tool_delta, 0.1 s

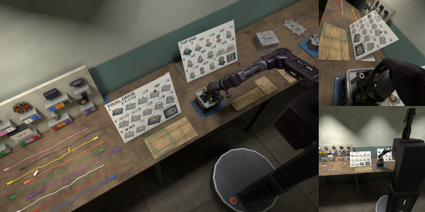R 244 1228 730, 0 100 0, -96 0 29, 3, tips 12 28 91, 15 50 92, 5 38 53, -8 35 47, -18 35 43. Base. Camera 1407, -5 88 48, 100 5 0

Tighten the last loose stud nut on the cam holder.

R500499500500500500497t502503498i501496498m500500500r500500500l500500501 B500500500
